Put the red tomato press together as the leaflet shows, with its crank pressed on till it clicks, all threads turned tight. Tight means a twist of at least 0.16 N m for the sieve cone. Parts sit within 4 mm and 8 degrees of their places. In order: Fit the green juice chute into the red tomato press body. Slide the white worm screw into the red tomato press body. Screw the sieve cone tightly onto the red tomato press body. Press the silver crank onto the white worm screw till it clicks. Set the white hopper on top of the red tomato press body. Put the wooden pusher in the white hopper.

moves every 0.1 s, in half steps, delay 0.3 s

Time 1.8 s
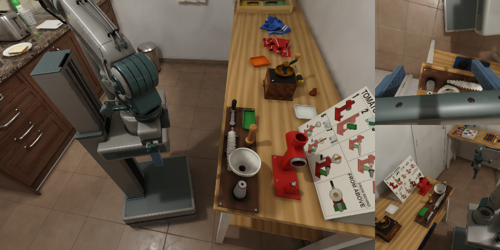C550 R472611326500600500488500599110e418529392

hold
B499500496
B498500486
B495500472
B493500457
R498500499 B491500446
R498500499 B489501437
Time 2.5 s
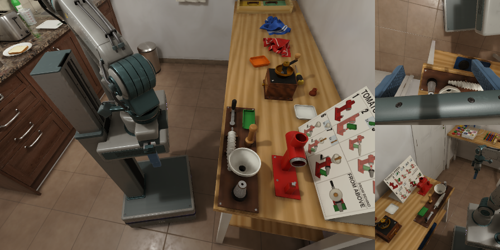C550 R467611324500600500493500600110e417529392

B487501430
B487501426
R498500499 B487501424
B487501425
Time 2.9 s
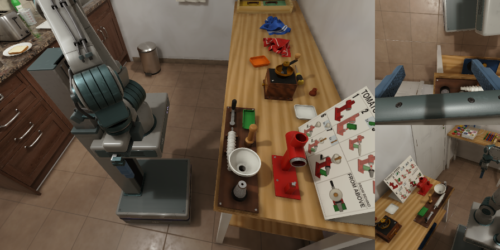C550 R451611317500600500510500600110e412529393

B488501428
B489501435
B490501444
R502500501 B492501455
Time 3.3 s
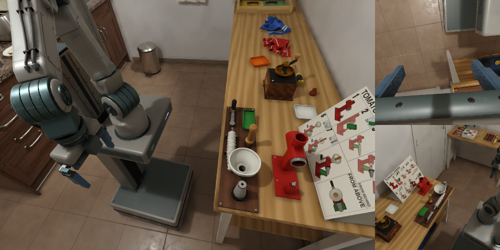C550 R427611312500600500532500595110e406529395

B494500467
B496500481
B500500491
R502500501 B507500489
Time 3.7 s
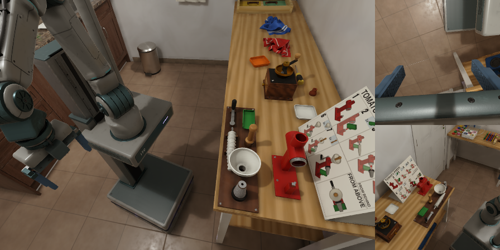C550 R412611312500600500545500589110e403529397

B518500475
R503500499 B528499457
B537498443
B543498434
